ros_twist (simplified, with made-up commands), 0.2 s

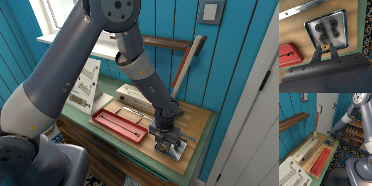R 231 -374 32, 0 -1 -100, -54 -84 1, 28. Base. Camera -168 -311 600, 81 4 -59, 1 -100 -6

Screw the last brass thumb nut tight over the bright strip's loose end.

twist: {linear: {x: 0.002, y: 0.003, z: -0.001}, angular: {x: 0.00, y: 0.00, z: 0.00}}
gripper: {position: 0.016}
cmd_vel: {linear: {x: 0.000, y: 0.000}, angular: {z: 0.00}}
